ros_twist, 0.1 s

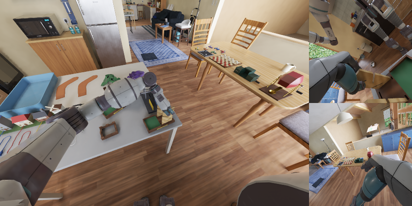R 338 -593 608, 73 31 -61, 36 -93 -5, 119, tips 21 -14 152, 30 130 154, 6 130 155. L 550 -131 164, 12 -44 -89, 93 37 -6, 19, tips 21 -38 153, 30 -78 155, 6 -77 154. Base. Head -4 48. Camera 126 -6 732, 66 -5 -75, -8 -100 0

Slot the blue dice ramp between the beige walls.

right_twist: {linear: {x: 0.000, y: 0.000, z: 0.000}, angular: {x: 0.00, y: 0.00, z: 0.00}}
right_gripper: {position: 0.119}
right_thumb: {thumb_x: 0.000, thumb_y: 0.000, thumb_z: 0.000}
right_index: {index_x: 0.000, index_y: 0.000, index_z: 0.000}
right_middle: {middle_x: 0.000, middle_y: 0.000, middle_z: 0.000}
left_twist: {linear: {x: 0.000, y: 0.000, z: 0.090}, angular: {x: 0.00, y: 0.00, z: 0.00}}
left_gripper: {position: 0.018}
left_thumb: {thumb_x: 0.000, thumb_y: 0.000, thumb_z: 0.000}
left_index: {index_x: 0.000, index_y: 0.000, index_z: 0.000}
left_middle: {middle_x: 0.000, middle_y: 0.000, middle_z: 0.000}
cmd_vel: {linear: {x: 0.000, y: 0.000}, angular: {z: 0.00}}
head: {pan: 0.00, tilt: 0.00}
